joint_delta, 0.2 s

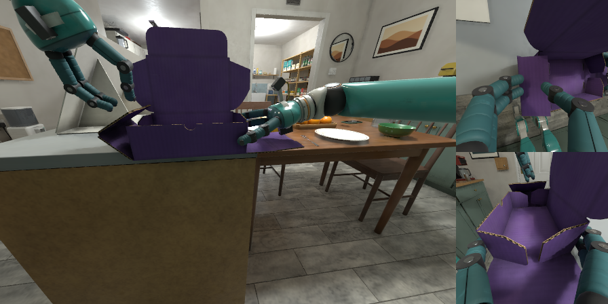R joints 60 58 -42 86 140 -55 8, 537 -96 162, 5 96 -28, 100 -5 0, 126, tips 0 -79 143, 12 81 143, -12 78 144. L joints 91 69 -54 109 -92 74 -34, 544 144 236, 31 -32 -89, -13 -95 30, 27, tips 0 23 145, 12 -21 146, -12 -21 146. Torso joints 430. Base. Camera 194 -16 252, 91 -16 -38, -17 -98 0

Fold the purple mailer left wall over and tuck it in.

R500499500499500500499500t500504502i500497501m500498501 L411547557482598402382502t500501500i500499500m500499500 B500500500
